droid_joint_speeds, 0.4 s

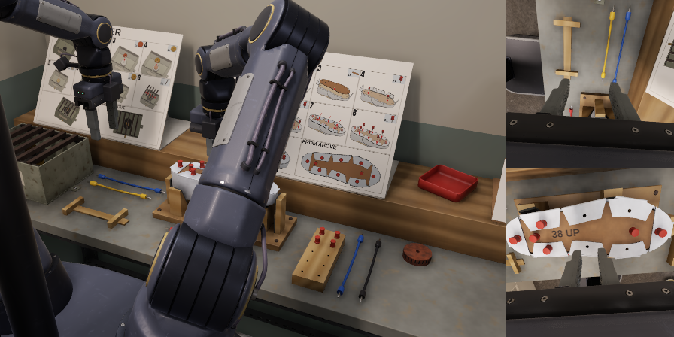R joints -16 50 20 78 -35 68 47, 508 7 164, 0 0 -100, 1 -100 0, 22. L joints 1 25 -5 91 -20 64 -85, 485 289 200, 0 0 -100, 100 1 0, 54. Torso joints 524. Base. Camera -352 -447 689, 80 35 -49, 40 -91 1

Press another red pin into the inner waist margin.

[0.41, -0.34, -0.05, 0.33, 0.03, -0.13, -0.37, 0.80, 0.00, 0.00, 0.00, 0.00, 0.00, 0.00, 0.00, 0.51, 0.000, 0.000, 0.000, 0.000]
